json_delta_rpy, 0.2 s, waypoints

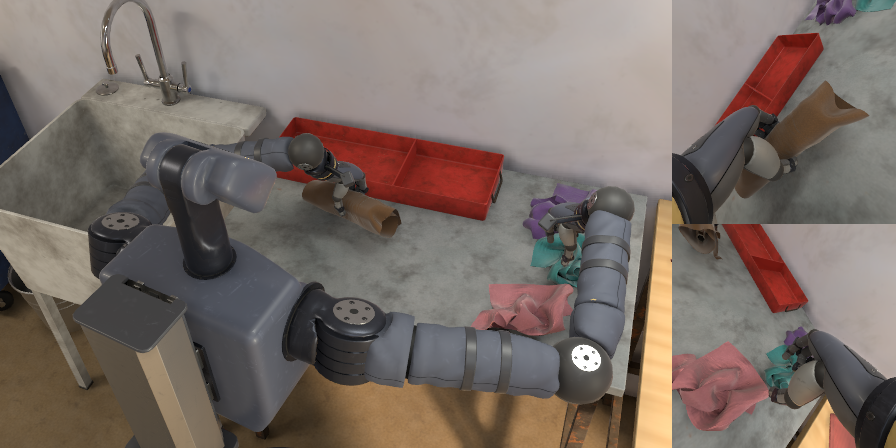R 560 -421 142, 0 0 -100, 77 64 0, 32, tips 15 15 124, 15 79 125, 6 44 74, -10 40 66, -21 39 60. L 544 41 93, -5 2 -100, -95 30 5, 30, tips 16 -24 124, 20 -70 125, 4 -68 124, -12 -72 121, -28 -77 109. Base. Camera -472 -558 1141, 62 39 -68, 48 -87 -6

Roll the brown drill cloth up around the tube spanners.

{"right": {"position": {"x": -0.6, "y": 0.1, "z": 0.3}, "thumb": {"thumb_x": 0.2, "thumb_y": 0.5, "thumb_z": 0.0}, "index": {"index_x": 0.0, "index_y": -0.4, "index_z": 0.0}, "middle": {"middle_x": 0.0, "middle_y": -0.1, "middle_z": 0.0}, "ring": {"ring_x": -0.1, "ring_y": 0.2, "ring_z": -0.6}, "little": {"little_x": 0.3, "little_y": -0.1, "little_z": 0.0}}, "left": {"position": {"x": -4.4, "y": 27.7, "z": 3.0}, "rotation": {"roll": 0.0, "pitch": 0.0, "yaw": -5.1}, "grip": 0.14, "thumb": {"thumb_x": 0.6, "thumb_y": -22.7, "thumb_z": -6.6}, "index": {"index_x": 0.1, "index_y": 10.9, "index_z": -1.9}, "middle": {"middle_x": 0.1, "middle_y": 2.4, "middle_z": -0.8}, "ring": {"ring_x": 0.1, "ring_y": 1.9, "ring_z": 0.1}, "little": {"little_x": 0.0, "little_y": 2.6, "little_z": 0.1}}, "base": {"forward": -0.1, "left": 0.0, "turn_left": 0.0}}
